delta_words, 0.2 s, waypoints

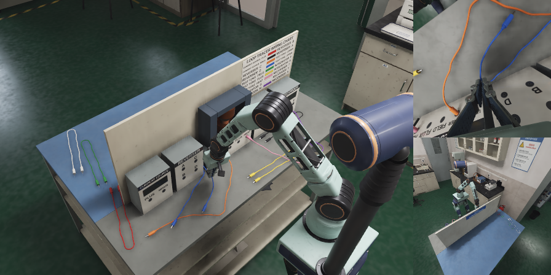R 21 1210 1003, -13 96 24, -88 0 -47, 2. Base. Camera 2096, 0 70 71, 100 0 0

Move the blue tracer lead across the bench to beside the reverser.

R right 10 down 27 away 12 cw 2 close 2 B500500500
